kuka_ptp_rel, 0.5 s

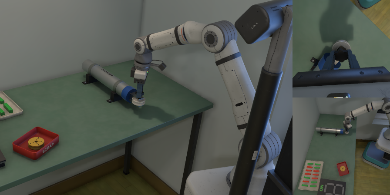R joints -27 32 87 0 61 143, 581 265 97, 0 0 -100, -90 44 0, 32. Torso joints 379. Camera -828 774 900, 82 -32 -48, -31 -95 10

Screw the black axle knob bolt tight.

PTP_REL {A1 -0.11, A2 -0.03, A3 0.04, A4 -0.27, A5 -0.04, A6 1.60}
GRIP(60.2)
